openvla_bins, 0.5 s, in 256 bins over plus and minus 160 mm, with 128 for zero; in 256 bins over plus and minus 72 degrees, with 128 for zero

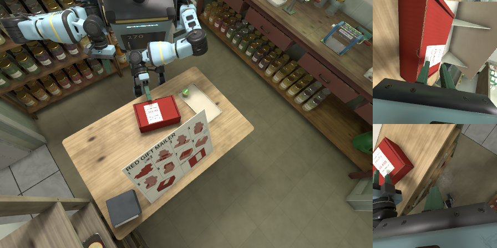R -395 -274 905, -2 68 74, -100 -8 4, 0. L -199 -139 949, 23 96 18, 26 12 -96, 26. Base. Camera 950, 10 -40 -91

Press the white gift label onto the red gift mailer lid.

128 128 128 128 128 128 0 154 194 103 148 123 132 0 128 128 128
